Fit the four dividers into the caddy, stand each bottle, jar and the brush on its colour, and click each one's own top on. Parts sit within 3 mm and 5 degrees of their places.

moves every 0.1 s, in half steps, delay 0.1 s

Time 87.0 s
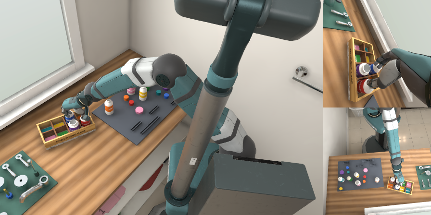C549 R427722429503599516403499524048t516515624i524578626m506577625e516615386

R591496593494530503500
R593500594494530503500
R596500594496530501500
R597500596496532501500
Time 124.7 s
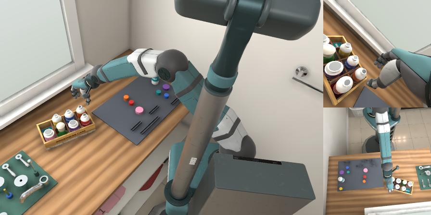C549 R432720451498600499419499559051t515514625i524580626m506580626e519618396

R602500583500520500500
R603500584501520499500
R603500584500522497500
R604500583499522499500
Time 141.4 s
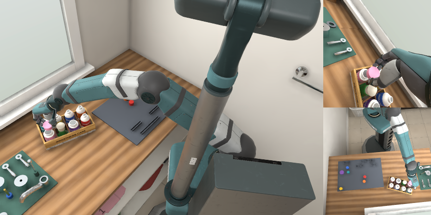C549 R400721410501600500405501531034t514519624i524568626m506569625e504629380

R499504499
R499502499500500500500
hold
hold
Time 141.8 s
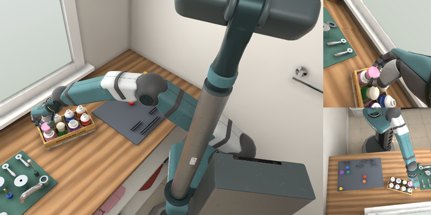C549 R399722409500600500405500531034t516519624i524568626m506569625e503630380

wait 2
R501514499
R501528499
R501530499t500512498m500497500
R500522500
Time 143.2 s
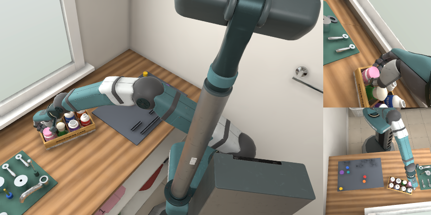C549 R399730409500600500405500531034t514519624i524568626m506569626e501634381

Rt502509499i499494499m500497499
Rt501503500i500498500m500499500
R500500500t500499500i500501500m500501500
Rt500497500i500503500m500504500
Rt500496500i500505500m500505500
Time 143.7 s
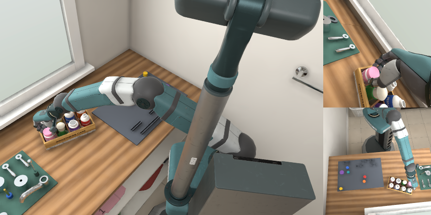C549 R399730409500600500405500531036t514518624i525569626m506569626e501634381

hold
Rt500499500i500505500m500504500
Rt500502500
Rt501503500
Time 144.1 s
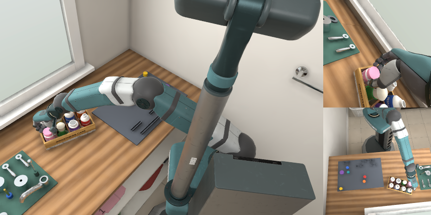C549 R399730409500600500405500531044t514515624i525574626m506575626e501635381

hold
R503496500i499499499m500499499
R503488500t500501500
R501480501t500505500i500494500m500495500
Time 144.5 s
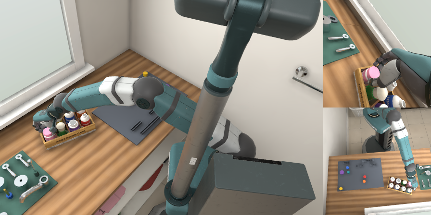C549 R399730409500600500405500531043t515517624i524576626m506576625e501634381

R500482500i500496500
R500490500t500505500i500496500m500496500
Rt500504500i500496500m500496500
R500502500t500501500i500499500m500499500
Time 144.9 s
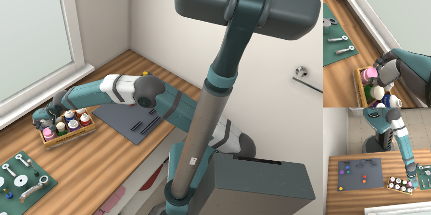C549 R399727409500600500405500531033t515522624i524571625m506571625e502633380

R500506500t501508498i499496499m500495498
R500510500t500503500i500499500m500498500
R500514500t500508498i500496499m500496499
R501520499t500509498i500496499m500496499
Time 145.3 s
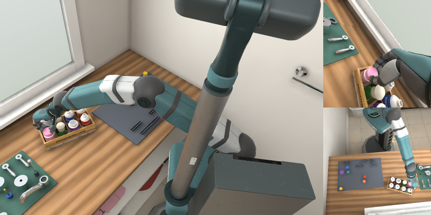C549 R399728409500600500405500531026t516526624i523568625m506568624e502633381

R501528499t500507499i500497500m500497499
R500534500
Rt501506499
Rt501505499
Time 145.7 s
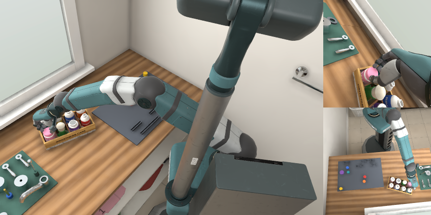C549 R399728409499600500405499531025t515527623i524566625m506568625e501634381

Rt501504500i500499500m500498500
R501534499t501503500
Ri499500500m500499500
Rt501502500
hold
R501530499
R503516500t501503500
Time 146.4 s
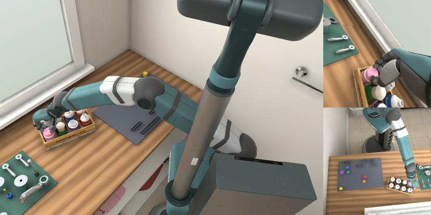C549 R399729409500600500405500531025t515527623i523566625m506568625e501634381

R503502500
R500494500t501500501i500502500m500501500
R500492500t500495501i501506500m500505500
R500492500t500491501i501508500m500508500
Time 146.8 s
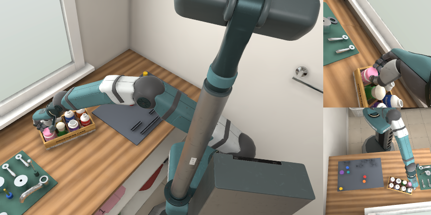C549 R399728409501600500405501531026t515527624i523568625m506568625e502633381

Ri501507500
Rt500494500i500504500
hold
hold
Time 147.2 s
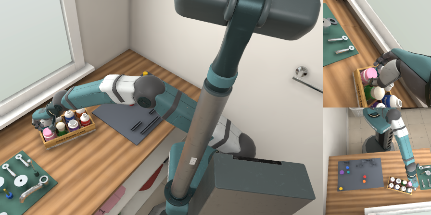C549 R399727409500600500405500531042t515518624i524575625m506576625e502633380

R501506499
R503512500
R501514501
R500512500
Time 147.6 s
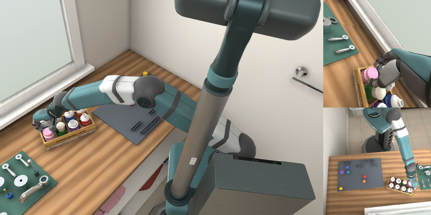C549 R400729409500600500405500531043t515518624i524576625m506576625e502633381

R500508500
hold
hold
Rt500505500i500496500m500495500
hold
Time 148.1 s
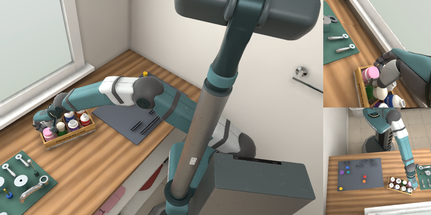C549 R399730409500600500405500531043t515518624i524576625m506576625e501634381

R501502499i500496500m500495500
Rt500499500i500496500m500495500
Rt500502500i500499500m500499500
Rt501507499i500498500m500498499
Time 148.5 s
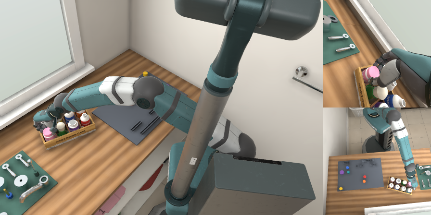C549 R400730409500600500405500531037t515519624i524571625m506571626e501634381

Rt501512498i499498499m500497498
Ri499497499
Rt501511498i499495499m500495499
hold
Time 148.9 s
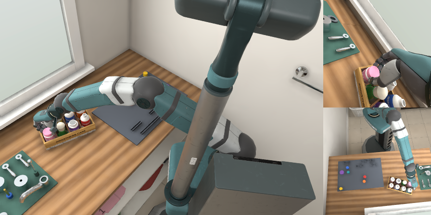C549 R400730409500600500405500531035t515522624i523572625m506571625e501634381

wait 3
R500496500
R500494500
R500492500
hold
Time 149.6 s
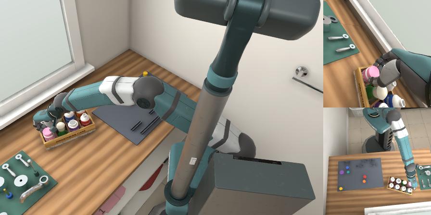C549 R399730409500600500405500531035t515522624i523572625m506571625e501634381

R500496500
hold
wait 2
R500498500500500503500
R500500500
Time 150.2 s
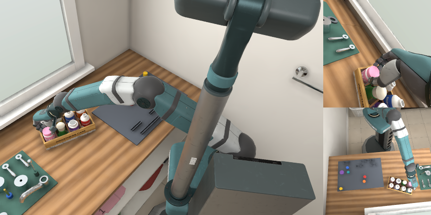C549 R399729409500600500405500531035t515522624i523572625m506571625e502634381

R500502500500500503500
hold
R501506501
R501508501500500500500
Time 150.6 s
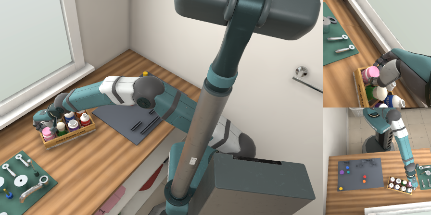C549 R399730409498600500405499531035t515522624i523572625m506571625e502634381

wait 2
Rt500508499i500496500m500496499
R500500500t500503500i500499500m500499500
Rt500499500i500501500m500501500
R501500499t500497500i500503500m500503500
Ri500503500m500503500
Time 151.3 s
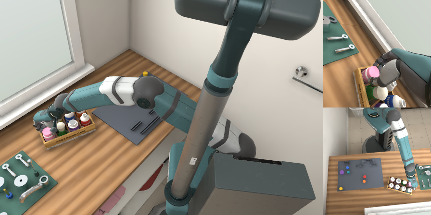C549 R399730409499600500405499531037t515520624i524572625m506572625e501634381

Rt500498500
Rt500499500m500502500
Ri500501500m500502500
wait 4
R510474507500502500500t500495500i500505500m500504500
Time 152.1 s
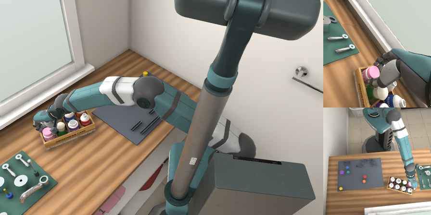C549 R399730409499600500405499531042t515518624i524576625m506576626e501634381

R523450516500504500500
R552448539500508500500
R580468560501510499500
R595486573501512499500
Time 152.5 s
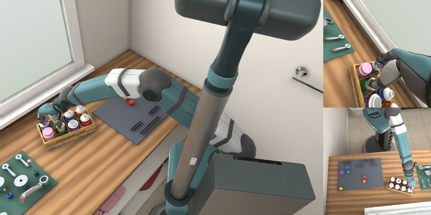C549 R407722415498600500406498535051t515514624i524580625m506580626e506627381

R600496576501514499500
R603500576501516499500
R602500577501516499500
R602500577503516497500
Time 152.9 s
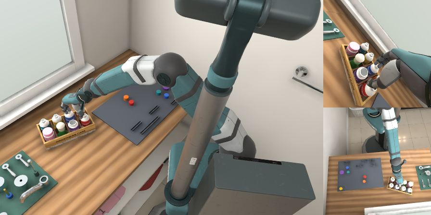C549 R427721429499600502410498544052t515514624i524580625m506580626e516616387

R602500577502518496500
R603500579500518497500
R603500579501520499500
R603500579501520499500
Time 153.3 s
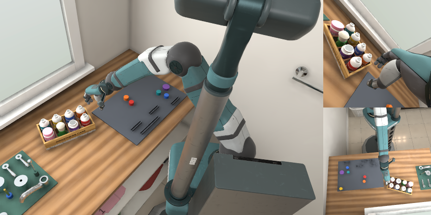C549 R448722445500600503417499555052t515513624i524580625m506580626e525610392

R600498579503520497500
R603500579502520496500
R603500579502520496500
R603500579501520499500
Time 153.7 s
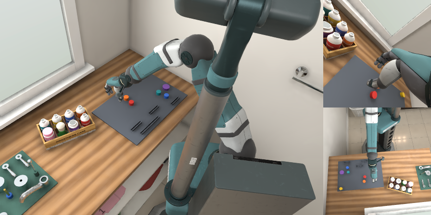C549 R468721460502600504425499567052t515513624i524580625m506580626e534606397

R603500579501522499500
R605500577500522497500
R605500577502520496500
R606498579503520497500
